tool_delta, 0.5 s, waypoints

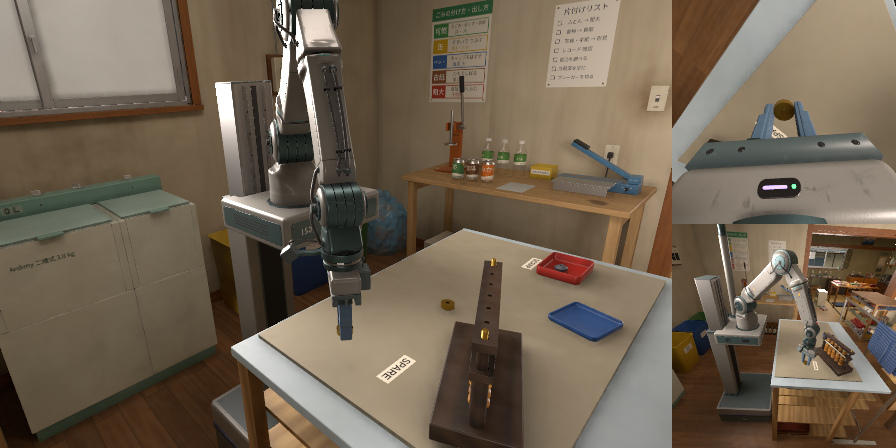R 0 408 615, 0 100 0, -9 0 100, 29. Base. Camera 489, -1 33 94, 100 4 0

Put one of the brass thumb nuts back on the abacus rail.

R437429423500500423483 B500500500
